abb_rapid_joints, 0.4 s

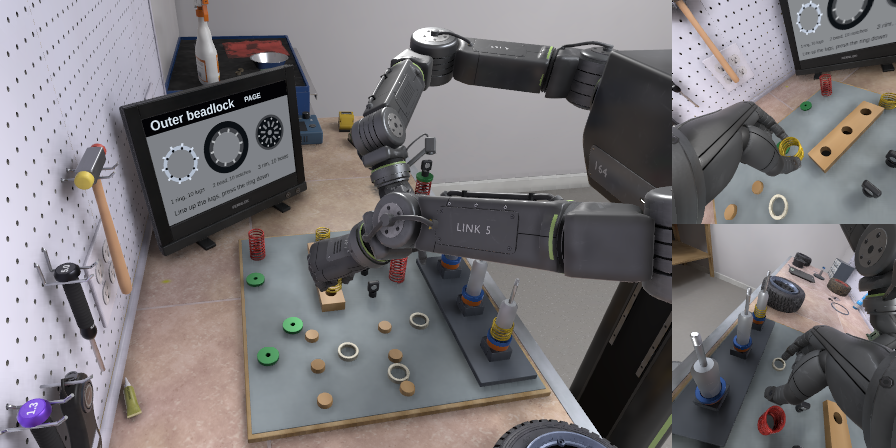R joints 92 36 -102 96 126 -53 -30, 450 -27 114, -33 6 -94, 14 99 1, 28, tips 12 11 104, 12 67 106, 5 37 61, -8 34 53, -18 33 48. L joints 103 27 -118 88 79 -30 64, 608 22 111, -8 -33 -94, -97 26 -1, 16, tips 13 -19 105, 12 -56 106, 5 -37 54, -8 -35 49, -18 -34 44. Torso joints 768. Base. Camera 717 581 601, -16 -81 -57, -98 18 3
T_ROB_R: MoveAbsJ [91.8,36.2,-101.7,96.5,126.4,-53.1,-30.5], vmax, fine, tool0;
T_ROB_R: g_MoveTo 28.5;
T_ROB_R: Set_thumb [12.4,10.9,104.4];
T_ROB_R: Set_index [12.2,67.5,105.6];
T_ROB_R: Set_middle [5.3,36.5,61.4];
T_ROB_R: Set_ring [-8.0,33.6,52.8];
T_ROB_R: Set_little [-18.2,33.1,48.1];
T_ROB_L: MoveAbsJ [102.5,26.9,-118.5,88.2,79.2,-29.7,63.9], vmax, fine, tool0;
T_ROB_L: g_MoveTo 15.6;
T_ROB_L: Set_thumb [12.6,-18.6,105.0];
T_ROB_L: Set_index [12.3,-56.1,105.7];
T_ROB_L: Set_middle [5.4,-37.5,54.1];
T_ROB_L: Set_ring [-8.2,-34.9,48.9];
T_ROB_L: Set_little [-17.9,-33.8,44.5];
Set_torso [767.8];
Set_base [0.0,0.0,0.0];

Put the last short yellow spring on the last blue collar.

T_ROB_R: MoveAbsJ [99.3,49.9,-115.2,99.7,112.4,-32.3,2.3], vmax, fine, tool0;
T_ROB_R: g_MoveTo 28.3;
T_ROB_R: Set_thumb [12.7,11.0,104.4];
T_ROB_R: Set_index [12.2,68.1,105.6];
T_ROB_R: Set_middle [5.3,36.6,61.7];
T_ROB_R: Set_ring [-8.0,33.7,54.4];
T_ROB_R: Set_little [-18.2,33.1,49.3];
T_ROB_L: MoveAbsJ [102.0,40.4,-105.0,103.3,111.7,-41.3,9.2], vmax, fine, tool0;
T_ROB_L: g_MoveTo 0.2;
T_ROB_L: Set_thumb [12.8,-28.6,102.7];
T_ROB_L: Set_index [13.7,-46.8,103.5];
T_ROB_L: Set_middle [5.4,-37.0,54.4];
T_ROB_L: Set_ring [-8.2,-34.5,49.4];
T_ROB_L: Set_little [-17.6,-33.8,44.5];
Set_torso [767.0];
Set_base [0.1,-0.1,0.0];
